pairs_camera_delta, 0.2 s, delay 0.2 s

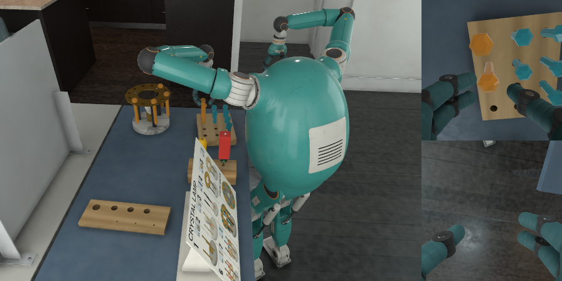R 321 -348 1666, -2 80 60, -99 8 -14, 58, tips 0 -38 145, 12 37 147, -12 36 147. L -27 -181 1536, -2 80 60, 100 5 -4, 33, tips 0 25 145, 12 -24 146, -12 -25 147. Base. Camera 933, 2 -80 -60

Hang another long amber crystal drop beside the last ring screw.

R: position x=+0 y=+0 z=+0 grip=+1 thumb thumb_x=+0 thumb_y=+0 thumb_z=+0 index index_x=+0 index_y=+0 index_z=+0 middle middle_x=+0 middle_y=+0 middle_z=+0 | L: position x=+0 y=+11 z=+9 rotation rx=+0.0 ry=+0.3 rz=+0.3 grip=-1 thumb thumb_x=+0 thumb_y=+0 thumb_z=+0 index index_x=+0 index_y=+0 index_z=+0 middle middle_x=+0 middle_y=+0 middle_z=+0 | base forward=+0 left=+0 turn_left=+0.0
